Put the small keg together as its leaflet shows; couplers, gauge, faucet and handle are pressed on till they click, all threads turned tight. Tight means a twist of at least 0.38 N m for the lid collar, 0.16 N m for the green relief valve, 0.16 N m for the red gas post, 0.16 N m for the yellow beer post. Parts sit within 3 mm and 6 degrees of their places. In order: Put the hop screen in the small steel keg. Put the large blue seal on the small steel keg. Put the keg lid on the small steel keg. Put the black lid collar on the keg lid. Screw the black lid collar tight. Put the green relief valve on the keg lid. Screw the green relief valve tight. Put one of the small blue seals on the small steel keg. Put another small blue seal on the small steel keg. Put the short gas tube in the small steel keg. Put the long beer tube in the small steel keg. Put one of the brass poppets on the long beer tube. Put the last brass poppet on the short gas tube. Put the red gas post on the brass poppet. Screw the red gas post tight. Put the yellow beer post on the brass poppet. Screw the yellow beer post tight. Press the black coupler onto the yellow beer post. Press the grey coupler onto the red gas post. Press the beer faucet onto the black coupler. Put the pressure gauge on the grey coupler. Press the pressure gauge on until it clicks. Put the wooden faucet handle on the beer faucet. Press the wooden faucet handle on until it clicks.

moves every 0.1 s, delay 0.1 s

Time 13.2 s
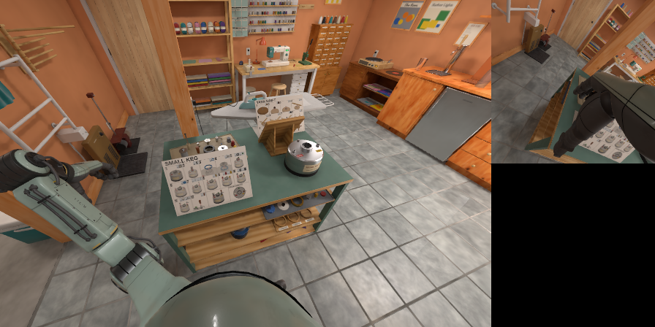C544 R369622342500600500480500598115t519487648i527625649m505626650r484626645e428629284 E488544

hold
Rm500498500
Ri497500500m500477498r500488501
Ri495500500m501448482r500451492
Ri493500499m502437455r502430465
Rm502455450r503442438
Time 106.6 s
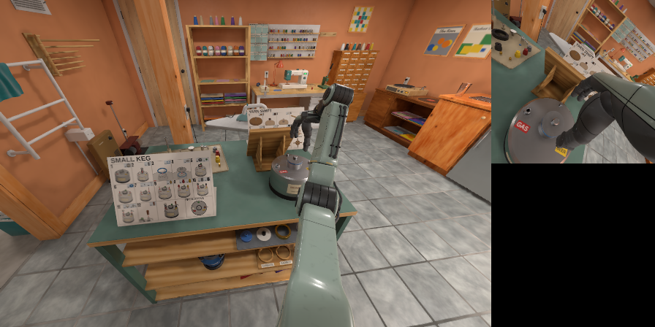C536 R563592422499600504480496598095t520499649i530613650m508613650r487548580e549589328 E557536

B486500486
B482500484
B479500481
B476500478
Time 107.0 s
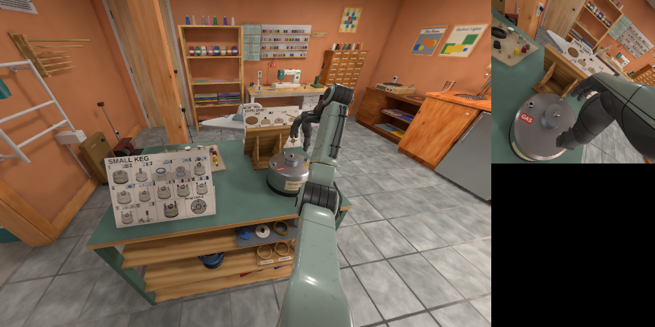C536 R563592422499600504480496598095t520499649i530613650m508613650r487548580e549589329 E557536

R501499499 B473501475
B471501472
B468501471
B465501470
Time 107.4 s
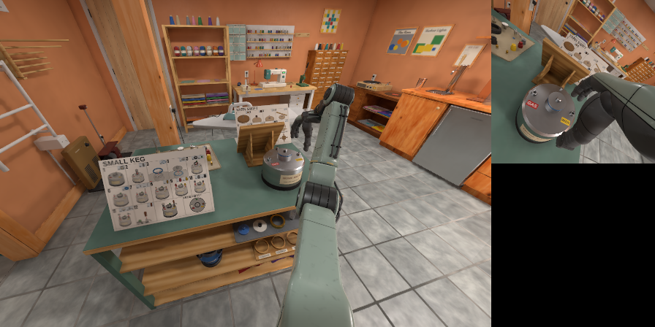C536 R563592422499600504480496598096t520499649i530613650m508613650r487548580e549589330 E557536

B461501466
B459501463
B457502460
B454502458
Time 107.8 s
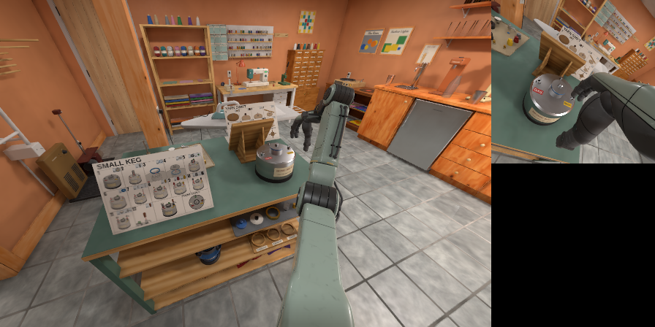C536 R563591422499600504480496598096t520499649i530613650m508613650r487548580e550589330 E557536

B452502457
B450502456
B448502453
B446503451
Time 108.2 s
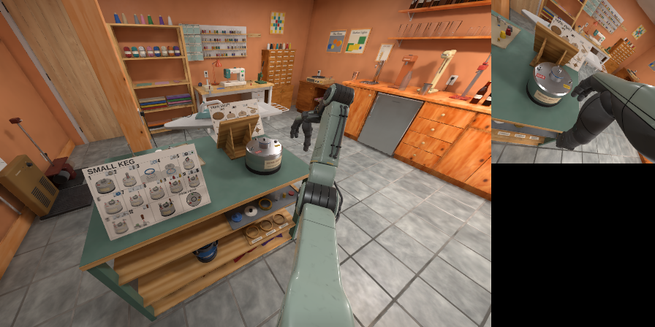C536 R563592422499600504480496598096t520499649i530613650m508613650r487548580e550589331 E557536

B444503449
R501500499 B442503449
B441503448
B439503446
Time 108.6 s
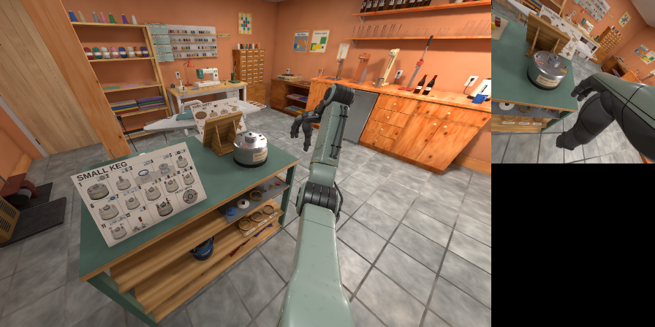C536 R563592422499600504480496598096t520499649i530613650m508613650r487548580e550589331 E557536

B438504444
B437504443
B436504444
B435504444
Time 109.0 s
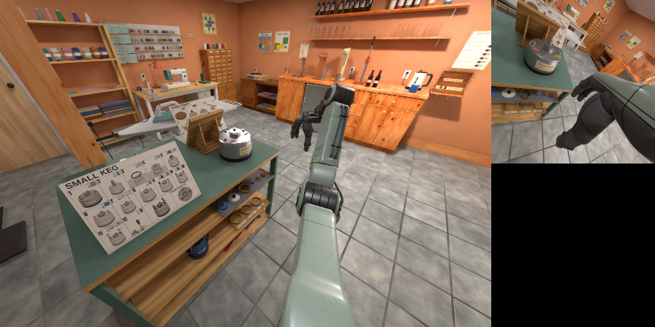C536 R563592422499600504480496598096t520499649i530613650m508613650r487548580e550589331 E557536

B435504442
B434504442
B434504441
B433504440
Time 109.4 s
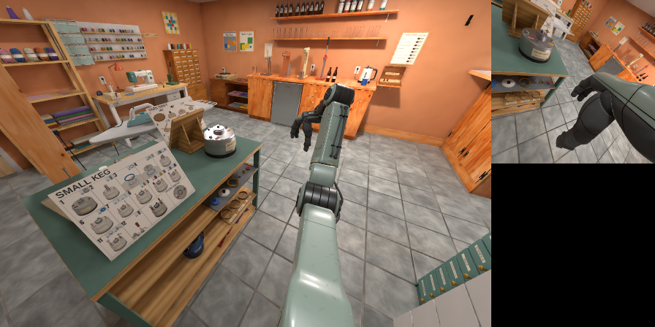C536 R563592422499600504480496598096t520499649i530613650m508613650r487548580e550589332 E557536

B434504441
B434504441
B434504441
B435504442
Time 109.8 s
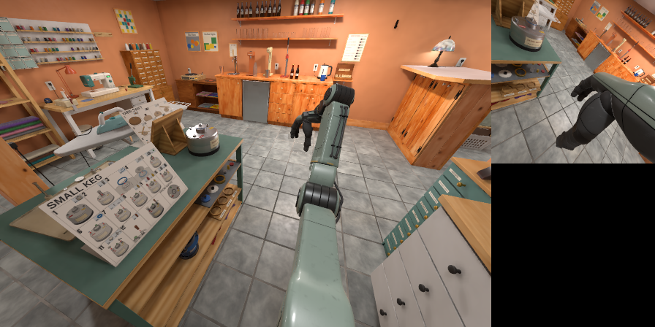C536 R563592422499600504480496598096t520499649i530613650m508613650r487548580e550589332 E557536

B435504443
B436504443
B437504444
B438504446
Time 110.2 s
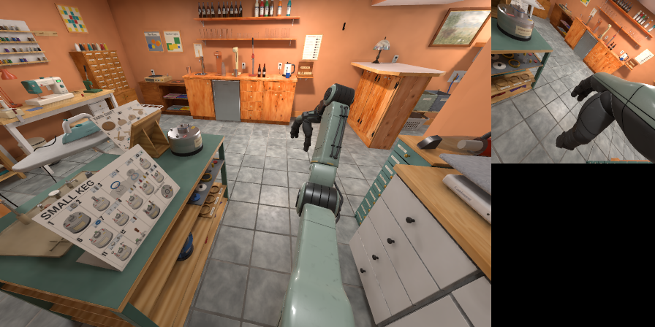C536 R563592422499600504480496598096t520499649i530613650m508613650r487548580e550589332 E557536

B439504448
B441504449
B443503451
R500500501 B444503454
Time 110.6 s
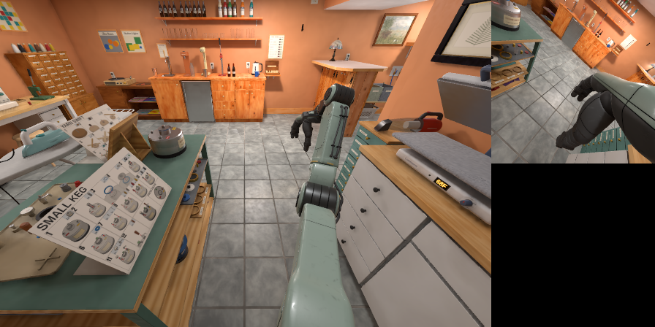C536 R563591422499600504480496598096t520499649i530613650m508613650r487548580e550589331 E557536

B445503454
B448503456
B450502459
B452502462
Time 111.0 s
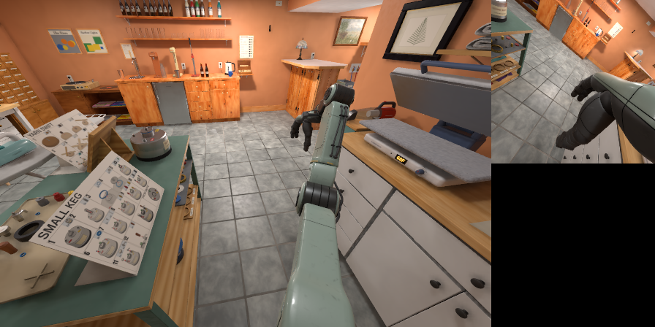C535 R563591422499600504480496598096t520499649i530613650m508613650r487548580e550589331 E557536

B454502462
B457502464
B459501467
B462501470
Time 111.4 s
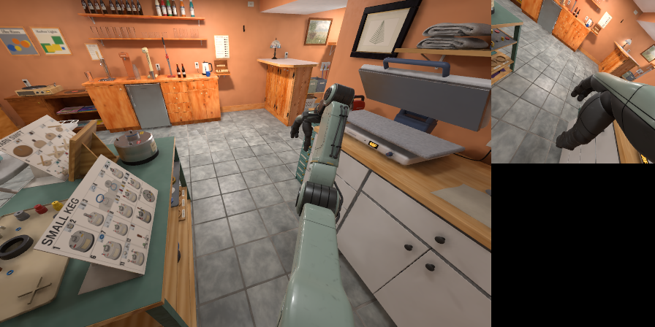C536 R563591422499600504480496598096t520499649i530613650m508613650r487548580e550589330 E557536

B464501471
B467501474
R500500500 B470501477
B473500479
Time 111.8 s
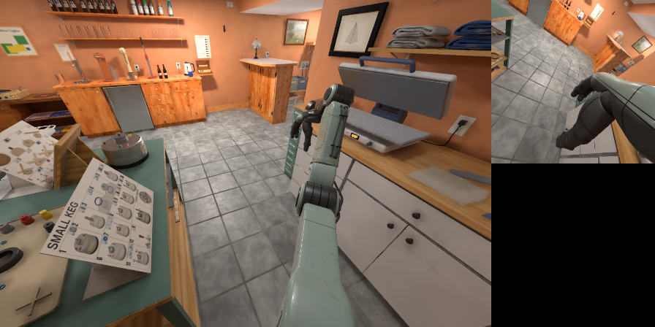C536 R563591422499600504480496598096t520499649i530613650m508613650r487548580e550589330 E557536

B476500482
R498500501 B479500483
B482500484
B485500487
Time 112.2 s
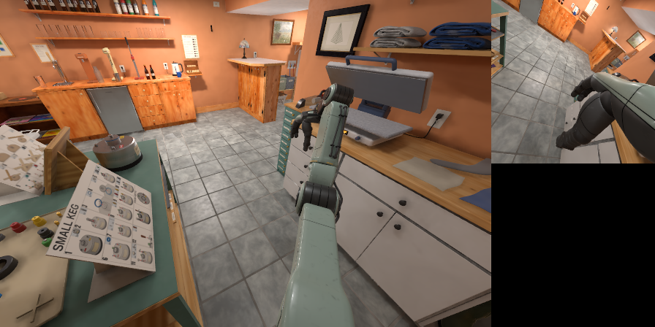C536 R563591422499600504480496598096t520499649i530613650m508613650r487548580e549589329 E557536

B489500489
B492500491
B495500494
R501501500
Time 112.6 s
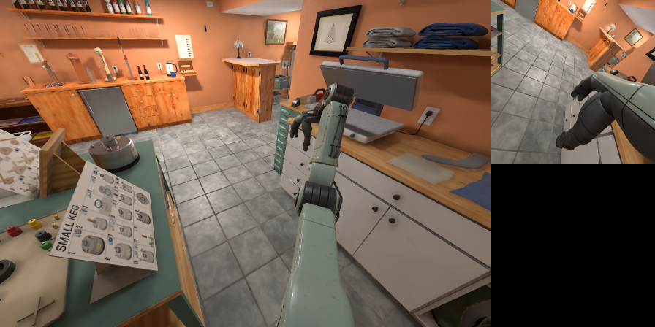C536 R563591422499600504480496598096t520499649i530613650m508613650r487548580e549589329 E557536

hold
hold
hold
hold
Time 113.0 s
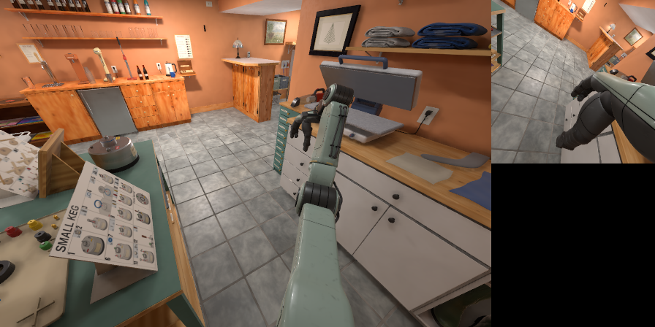C536 R563592422499600504480496598096t520499649i530613650m508613650r487548580e549589328 E557536

hold
hold
R500491500
R500482500
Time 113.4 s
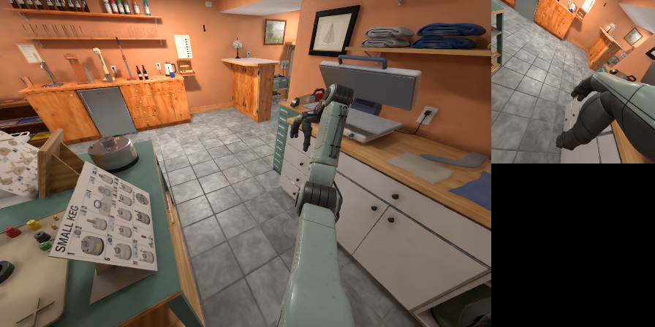C536 R563591422499600504480496598096t520499649i530613650m508613650r487548580e549589328 E557536

R500481499
R500486499
R500493500
hold
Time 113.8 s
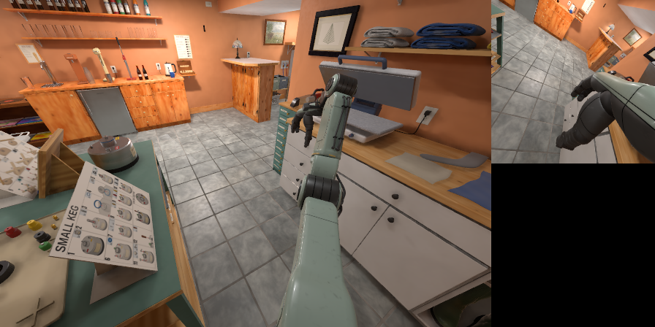C536 R563584422499600504480496598096t520499649i530613650m508613650r487548580e549583329 E557536

hold
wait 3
R500500501
hold
hold
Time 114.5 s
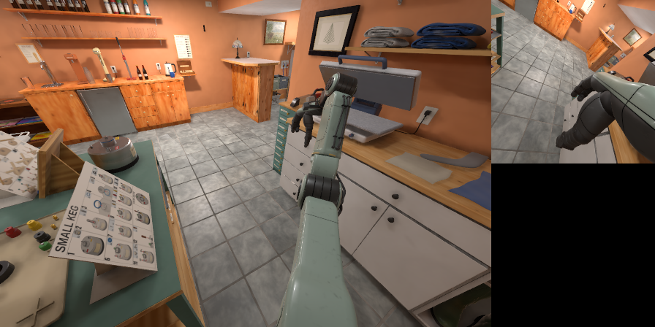C536 R563584422499600504480496598096t520499649i530613650m508613650r487548580e549582329 E557536

R500500499
B499500501
B495500505
B487500514
B477499526
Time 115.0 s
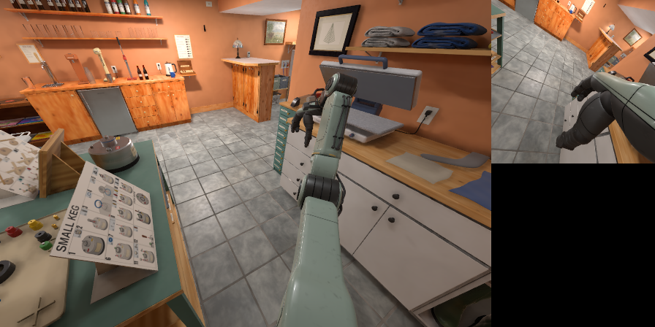C536 R563584422499600504480496598096t520499649i530613650m508613650r487548580e549583329 E557536

R495498499 B467499536
R494498500 B460498543
B454498550
B448497555
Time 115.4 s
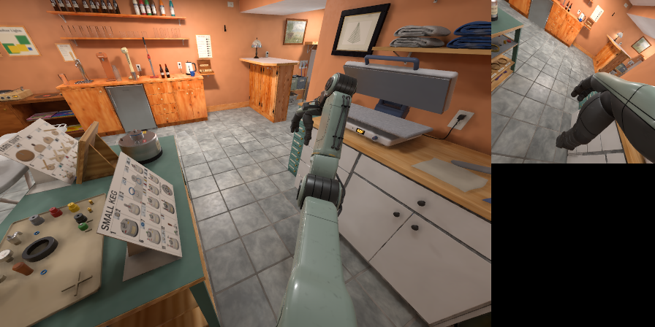C536 R562584422499600504480496598096t520499649i530613650m508613650r487548580e549583329 E557536

R499499499 B444497558
B442496560
B442496561
B443497558
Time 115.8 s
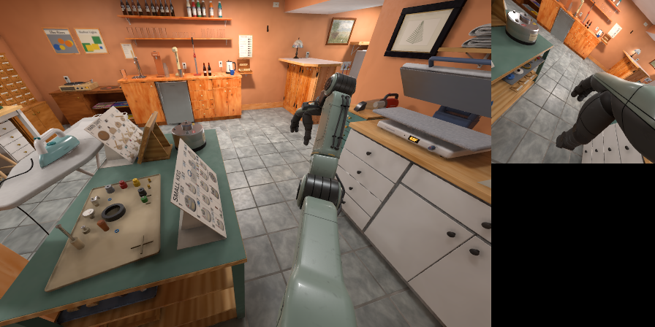C536 R562584422499600504480496598096t520499649i530613650m508613650r487548580e549582329 E557536

B445497554
B450497552
B456497546
R502501500 B463498537
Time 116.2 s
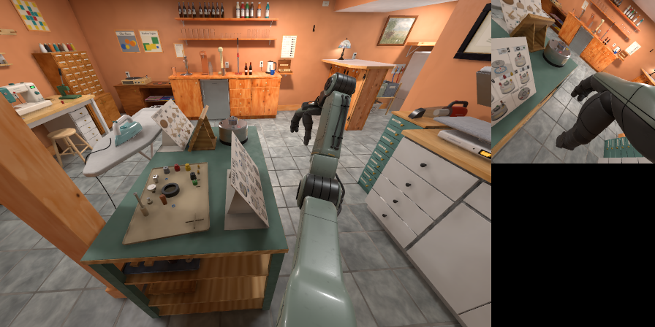C536 R562584422499600504480496598096t520499649i530613650m508613650r487548580e549583330 E557536

B471499527
B480499519
R504501500 B490499510
R503501501
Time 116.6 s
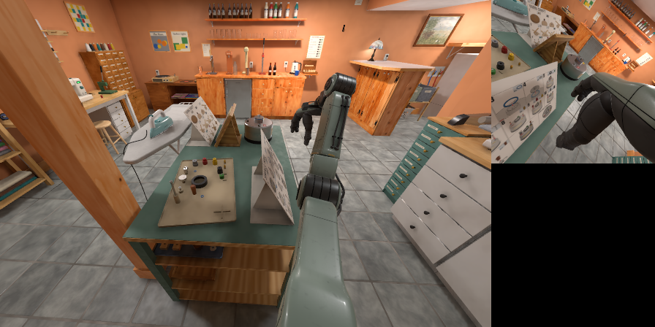C535 R562584422499600504480496598096t520499649i530613650m508613650r487548580e549583330 E557536

hold
hold
R499499499
hold
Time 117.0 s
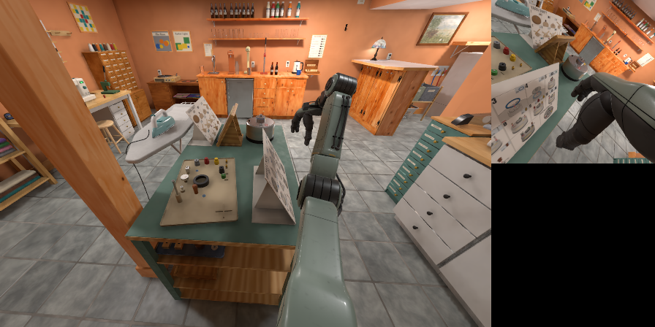C536 R562585422499600504480496598096t520499649i530613650m508613650r487548580e549582329 E557536

hold
hold
hold
hold
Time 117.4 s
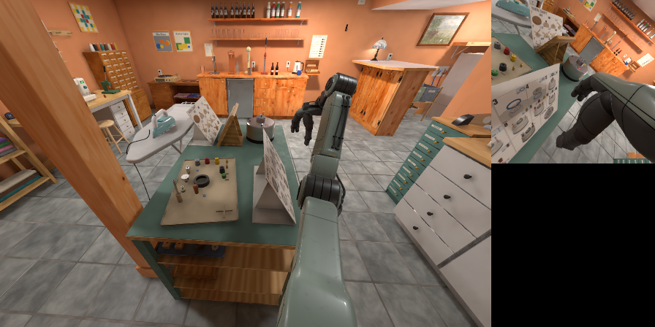C536 R563584422499600504480496598096t520499649i530613650m508613650r487548580e549583329 E557536

R489492507
R478486515
R466487522
R459492527
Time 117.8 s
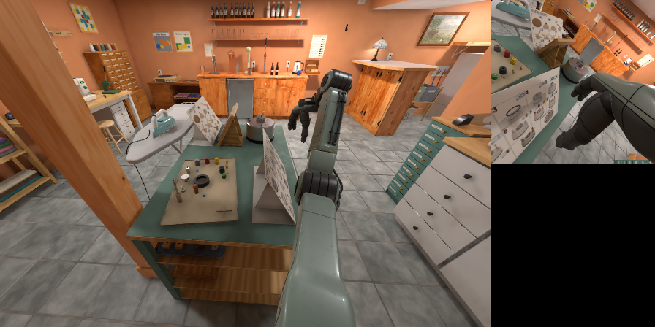C536 R558581425499600504480496598096t520499649i530613650m508613650r487548580e546578331 E557536

R456495528
R455497528
R454498525501499500500
R452497520501498500500
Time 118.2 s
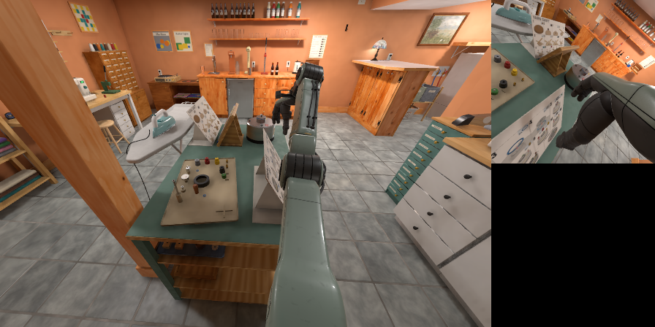C536 R539579437499600503480497598096t520499649i530613650m508613650r487548580e534566335 E557536

R450496515500498500500
R448495510500498499500
R448495505501498499500
R448495502501498500500
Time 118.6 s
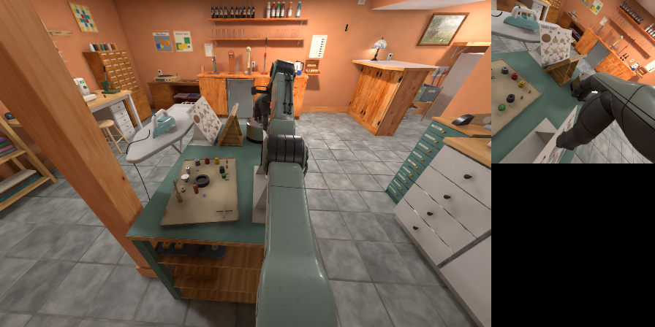C536 R517578444499600502477498597096t520499649i530613650m508613650r487548580e521555336 E557536

R448495498
R448494494500498500500
R448496491
R449497489499498500500
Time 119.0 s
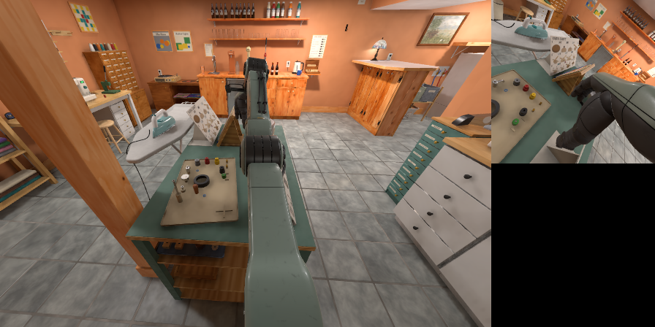C536 R493576443500600503474497597096t520499649i530613650m508613650r487548580e508557337 E557536

R450502488499498500500
R451506488500498500500
R453516488499498500500
R456523489499498500500
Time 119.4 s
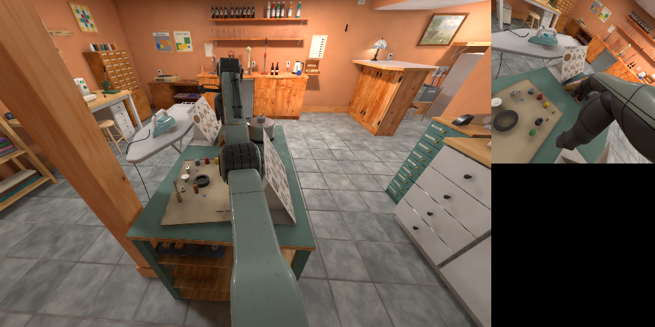C536 R471576438500600502471498596096t520499649i530613650m508613650r487548580e496563336 E557536

R461532490499498500500
R468538490499498500500
R476544492499498500500
R482548493500498500500
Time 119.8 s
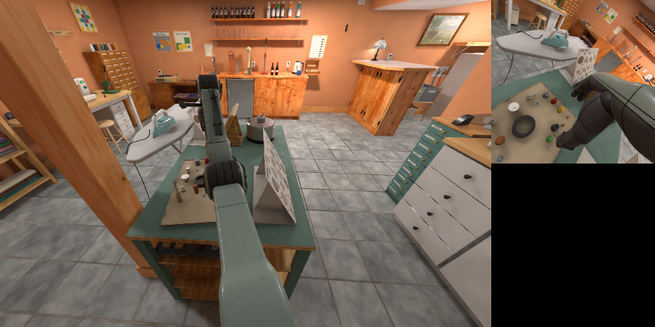C536 R453590434500600501469499595096t520499649i530613650m508613650r487548580e486576334 E557536

R486550494500497500500
R488550495
R488550494499499500500
R487550494499499500500
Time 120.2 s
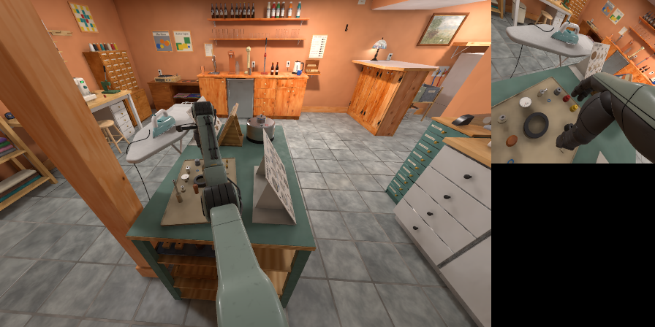C536 R446612431500600501466499594096t520499649i530613650m508613650r487548580e483594330 E557536

R487550494
R489549495
R491542496
R494534497
